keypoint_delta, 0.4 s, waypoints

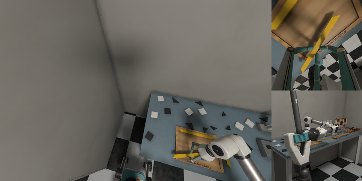R 382 809 2, -5 99 -11, 6 -11 -99, 24, tips 0 -20 200, 15 9 199, -16 9 199. Base. Camera 862, -1 83 56, 100 1 0

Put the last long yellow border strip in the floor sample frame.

R549516473512498476492499507t500505499i498497499m501498500 B500500500
